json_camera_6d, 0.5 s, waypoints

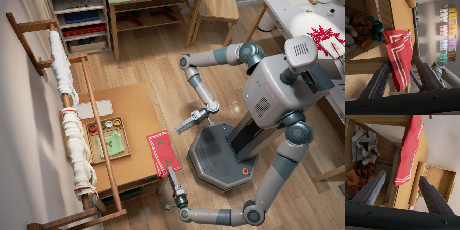R 35 96 1565, -83 55 2, -20 -27 -94, 79. L -15 326 1468, -34 -76 55, 6 -61 -79, 59. Base. Camera 1448, 13 -46 -88
{"right": {"position": [0.035, 0.096, 1.565], "rotation": [0.515, 0.788, -0.337, -0.203, -0.270, -0.941], "gripper": 0.079}, "left": {"position": [-0.015, 0.326, 1.468], "rotation": [-0.937, 0.236, -0.257, 0.065, -0.607, -0.792], "gripper": 0.059}, "base": [0.000, 0.000, 0.000]}

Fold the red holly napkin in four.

{"right": {"position": [0.035, 0.096, 1.565], "rotation": [0.515, 0.788, -0.337, -0.203, -0.270, -0.941], "gripper": 0.079}, "left": {"position": [-0.014, 0.328, 1.467], "rotation": [-0.937, 0.233, -0.261, 0.069, -0.607, -0.792], "gripper": 0.039}, "base": [0.000, 0.000, 0.000]}
